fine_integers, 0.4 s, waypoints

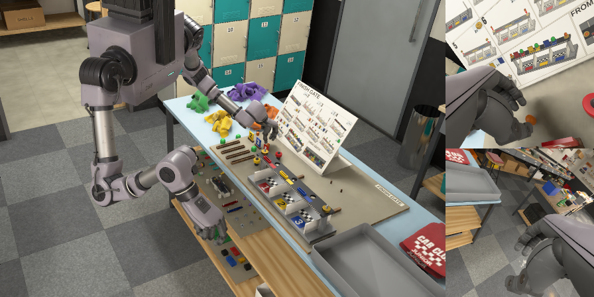R 481 -331 325, 0 0 -100, 100 0 0, 43, tips 15 18 124, 23 76 125, 5 76 125, -11 40 65, -27 38 59. L 268 590 58, 0 0 -100, -27 -96 0, 28, tips 15 -25 124, 22 -68 126, 5 -68 125, -11 -40 66, -27 -38 59. Base. Camera 907 -1070 1203, -39 73 -57, 87 50 4
48074,-33093,32461,-22230,-22197,54,4253,1483,1827,12449,2309,7578,12530,500,7582,12493,-1131,4006,6549,-2707,3769,5910,26812,59034,5764,31105,-4274,-15,2800,1526,-2531,12445,2236,-6822,12558,500,-6841,12498,-1130,-4008,6625,-2702,-3751,5945,0,0,0

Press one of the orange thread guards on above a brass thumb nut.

48077,-33063,32423,-22254,-22140,-2,4290,1452,1799,12449,2310,7633,12526,500,7616,12486,-1150,3962,6526,-2712,3767,5919,26776,59158,4779,31133,-4307,-37,2792,1514,-2617,12419,2229,-6870,12548,500,-6857,12504,-1135,-4003,6565,-2725,-3768,5891,33,21,2
